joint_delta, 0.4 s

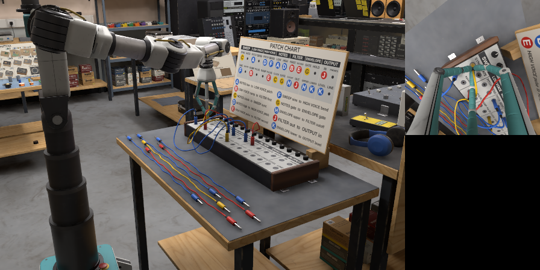R joints 72 -7 -67 38 -121 90 -86, 629 136 101, 1 0 -100, 61 -79 1, 3, tips 0 -7 199, 8 5 199, -7 3 199. Torso joints 445. Base. Camera -19 -1447 607, 34 88 -34, 93 -37 -2

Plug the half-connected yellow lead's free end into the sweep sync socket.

R504502500507502507504519t500488501i508505501m491506501 B500500500
